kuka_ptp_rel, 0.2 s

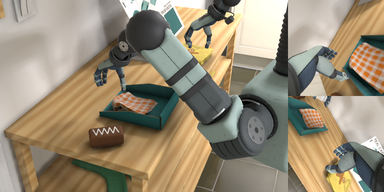R joints 169 53 31 123 45 -20 -51, 439 -232 948, -1 0 -100, 87 49 0, 46, tips 13 10 105, 18 69 105, 3 69 105, -10 69 102. L joints 144 19 46 105 49 -8 -8, 538 115 910, -3 -1 -100, -100 -1 3, 72, tips 13 3 104, 18 -81 106, 3 -81 105, -11 -82 102. Torso joints 563. Base. Camera -174 835 1502, 53 -66 -53, -78 -62 -2

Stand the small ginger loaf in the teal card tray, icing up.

R: PTP_REL {A1 0.06, A2 0.18, A3 -0.13, A4 -0.05, A5 0.04, A6 -0.03, A7 -0.20}
L: PTP_REL {A1 4.06, A2 11.06, A3 -3.68, A4 8.28, A5 -5.28, A6 2.06, A7 -13.50}
L: GRIP(72.1)
SET_base({forward 0.2, left 0.3, turn_left 0.02})
